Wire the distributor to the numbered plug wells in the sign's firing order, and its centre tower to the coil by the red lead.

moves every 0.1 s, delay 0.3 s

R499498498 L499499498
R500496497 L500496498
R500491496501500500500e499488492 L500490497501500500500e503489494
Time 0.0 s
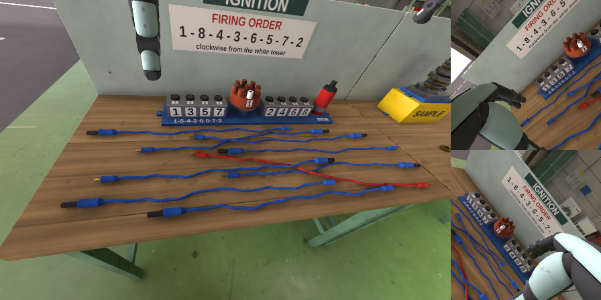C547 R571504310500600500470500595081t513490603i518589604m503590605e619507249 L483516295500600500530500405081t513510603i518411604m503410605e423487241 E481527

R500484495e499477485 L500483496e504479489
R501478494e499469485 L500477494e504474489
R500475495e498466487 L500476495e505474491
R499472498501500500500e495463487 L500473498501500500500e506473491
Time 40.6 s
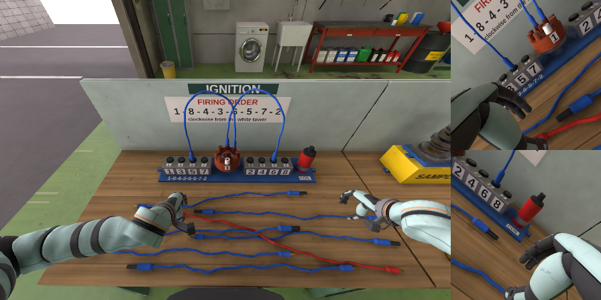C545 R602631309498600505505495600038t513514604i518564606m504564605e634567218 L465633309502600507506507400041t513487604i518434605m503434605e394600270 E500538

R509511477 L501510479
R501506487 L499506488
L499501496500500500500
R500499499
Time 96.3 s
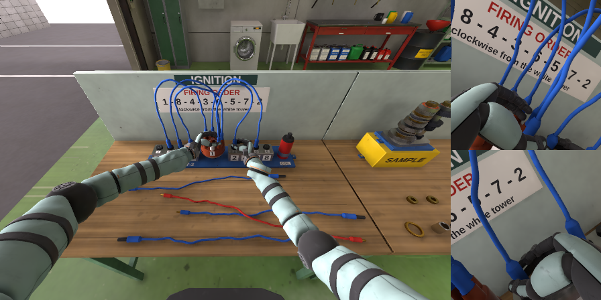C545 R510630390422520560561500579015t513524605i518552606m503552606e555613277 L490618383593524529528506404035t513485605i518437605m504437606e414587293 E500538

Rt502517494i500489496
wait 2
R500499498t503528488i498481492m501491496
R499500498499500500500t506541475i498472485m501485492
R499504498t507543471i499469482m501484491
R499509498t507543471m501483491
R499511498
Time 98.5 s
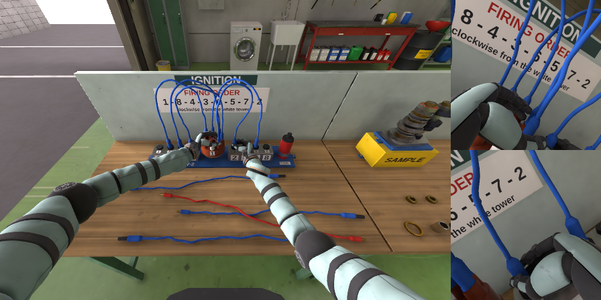C545 R510630391423520560561500579011t514529604i518552605m503553605e554613278 L490618383593524529528506404035t513485605i518437605m504437606e415587294 E500538

hold
hold
Rt506534481i499475488m502487494 Lt499499500m500501500
R501499498t502513495i500491497m501495498 L500499498t500494499i500504499m500502499
Rt500499500i500501500m500501500 Lt500499500i500502500m500502500
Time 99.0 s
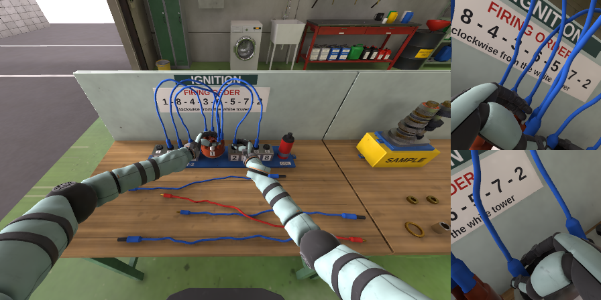C545 R510630390423521560561500579011t513529604i517552605m502553605e556613277 L490618383593524529528506404035t513484605i518437605m504437606e414587293 E500538

R503498497 L498498496m500501500
R510495492t500499500i499502500m499502500 L491495494
R517493486t500499500i500502500m499502500 L482492492
R524491480500500499500t500494500i500505500m500505500 L475490488
R530489475499500498500t500490500i500508500m501508500 L471489484
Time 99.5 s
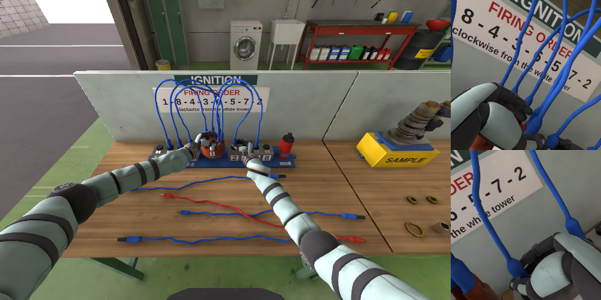C545 R510630390422521560561501579016t513526604i518554606m502555606e557613277 L490618383593523529528506404031t513482604i517439605m504438605e414588292 E500538

R536491470498498495500i500506500m501506500 L473488476
R539494465497496491500t500495500m501503500e562491482 L477489468
R541496462496496489500e564483481 L481490462
R543498460495496488500 L483490460
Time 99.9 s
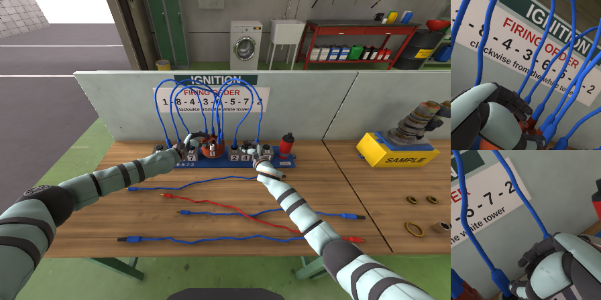C545 R520627382423523560562500579025t513522604i517559606m502559605e572617271 L479615379593524529529506404032t513483605i517439605m504438605e403584288 E500538

R543497460494495487500 L483490459
R542497461494495487500 L483490460
R541498462494495486500e547459478 L485491466
R539499463494495484500e542454481 L489493473
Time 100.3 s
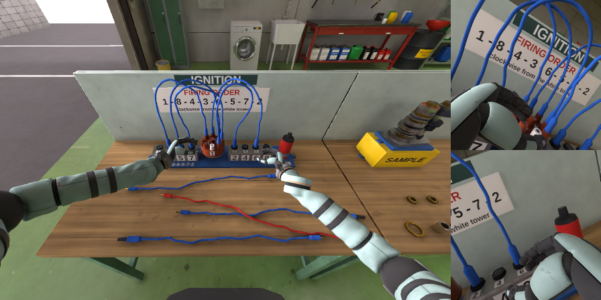C545 R538626365425539554557496582033t513517604i517562606m503562606e599611261 L469611363593524530529506404032t513483605i517439605m504438605e388576280 E500538

R537501466493494481500 L494496485
R535503469492493479500
R534503470491493479500
R534504470491493478500
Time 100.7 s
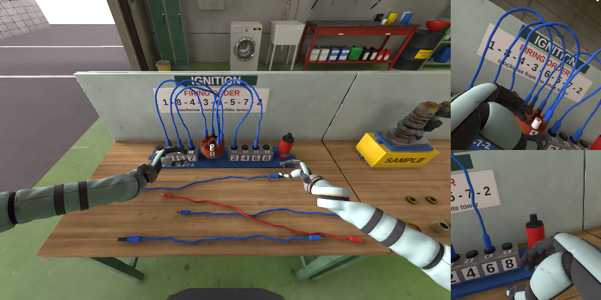C545 R557627349433559545550491586033t513517604i517562606m503562606e620594252 L462608349593524529529506404032t513483605i517439605m504438605e378571271 E500538

R534503469492493478500 L500498498
R533503469492493478500 L500498498
R533504469491493478500
R533504469491493478500
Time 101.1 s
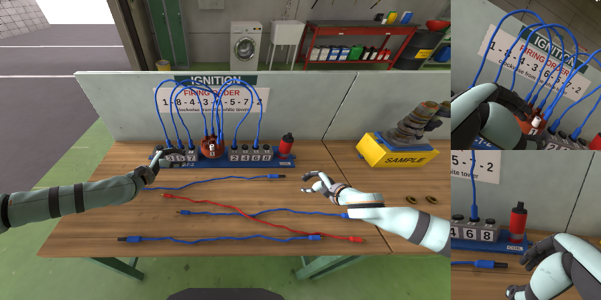C545 R572630334452583529537489592033t513517604i517562606m503562606e631572247 L462608348593524529528506404032t513483605i517439605m504438605e378570270 E500538

R532504470491493478500
R532505470491494478500
R532505470492494478500
R530506470492494480500
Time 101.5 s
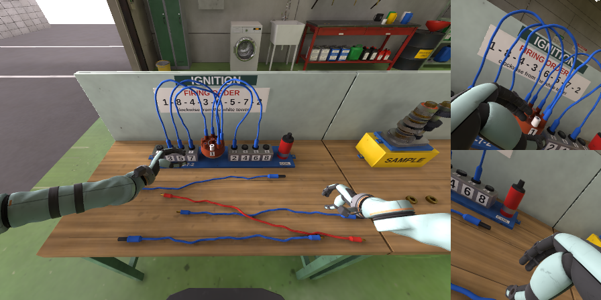C545 R588633320480597514523491597033t513517604i517562606m503562606e634556243 L462608348593524529528506404032t513483605i517439605m504438605e378570270 E500538

R521512473494495486500
R512518476496497491500
R506519481
R502516486
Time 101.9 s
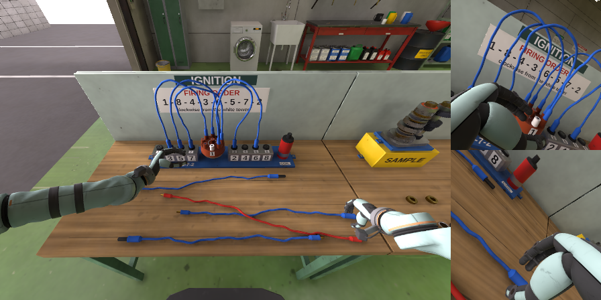C545 R603636306511599501512497599033t513517604i517562606m503562606e634546239 L462608348593524529528506404032t513483605i517439605m504438605e378570270 E500538

R500509492
hold
R499499499
hold
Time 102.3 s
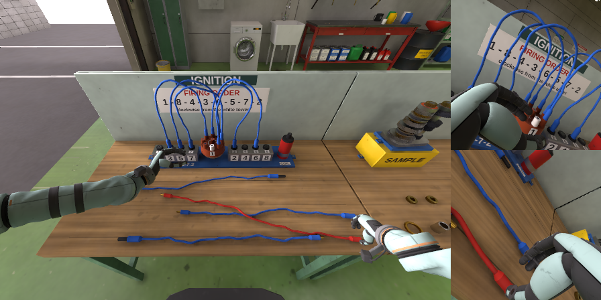C545 R607645298519598498509500600033t513517604i517562606m503562606e634550237 L462608348593524529528506404032t513483605i517439605m504438605e378570270 E500538

hold
hold
R499498499 L499499499
L498500500
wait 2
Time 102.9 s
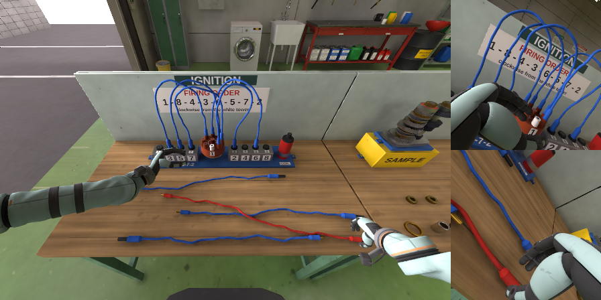C545 R606646297519598498509500600033t513517604i517562606m503562606e635551237 L462608348593524529528506404032t513483605i517439605m504438605e377571270 E500538

hold
L501499498500501500500
L506499495500504501500
L513499489500509503500
L521501482501514505500
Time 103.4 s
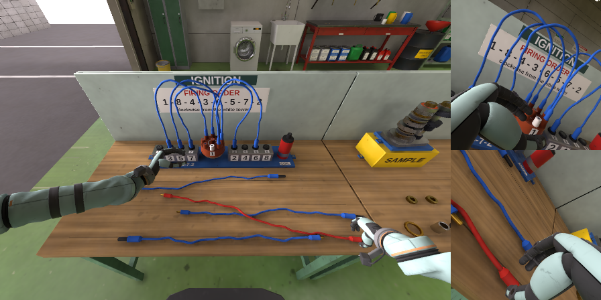C545 R606645297519598498509500600033t513517604i517562606m503562606e635551237 L462609348593524529528506404032t513483605i517439605m504438605e378571270 E500538

L527503475501519507500e503509501
L529507469500523511500e504512500
L528513465500525516500
L522518464501525520500e505513501
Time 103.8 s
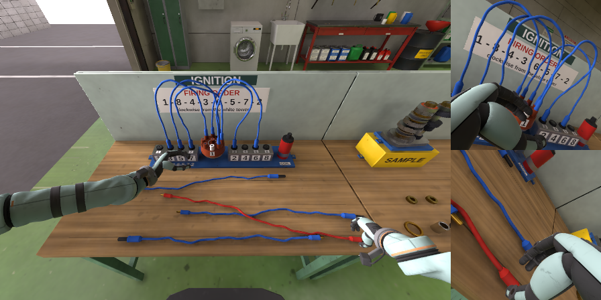C545 R606645297519598498509500600033t513517604i517562606m503562606e635550237 L468609343595528517515508401032t513483605i517439605m504438605e378571270 E500538

L513523466502524525500e506518499
L501528474503520530500e506517499
L490529484505514533500e507515500
L479527495507508535500e507514500
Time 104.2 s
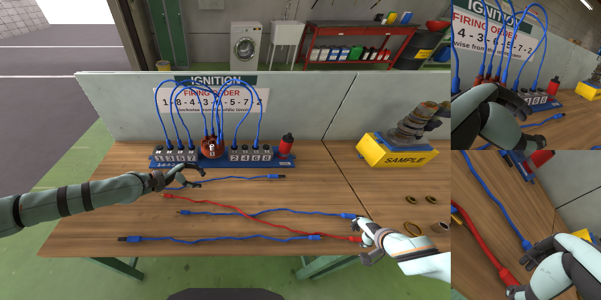C545 R606645297519598498509500600033t513517604i517562606m503562606e634550237 L479616328586549483477507403032t513483605i517439605m504438605e380576271 E500538

L469522507509502535500e507514500
L463515516510496534500e507513500
L460506520512492532500e507512499
L459497522513489529500e506511499
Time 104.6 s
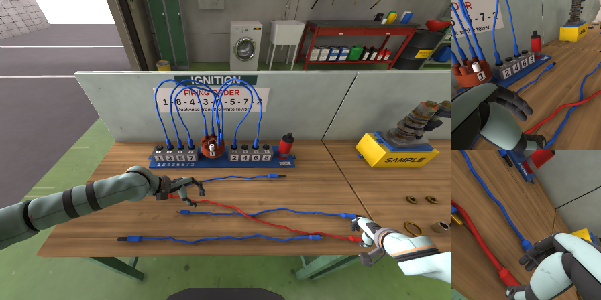C545 R606645297519598498509500600033t513517604i517562606m503562606e634550237 L474630321547584472456496411032t513483605i517439605m504438605e382583270 E500538

L461492520512488525500e505510499
L467490516511489520500e505509499
L474489511509491515500e504507499
L482491507506493509500e503504500
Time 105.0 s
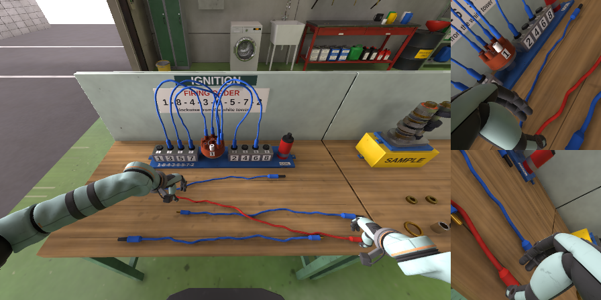C545 R606645297519598498509500600033t513517604i517562606m503562606e634551237 L455635330504599490469492405032t513483605i517439605m504438605e385589269 E500538

L492495503503497505500e502502501
L498498500
hold
hold
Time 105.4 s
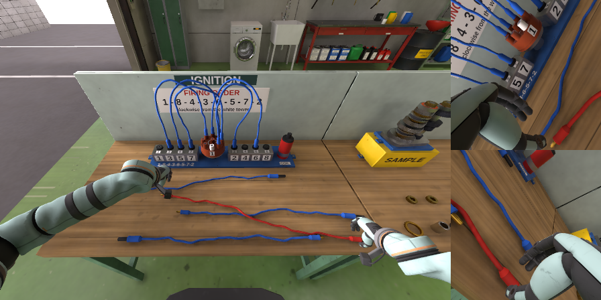C545 R606645297519598498509500600033t513517604i517562606m503562606e634550237 L443631336482598502484499401032t513483605i517439605m504438605e386591268 E500538

L499508499
L499518499
L500523499
L500526498
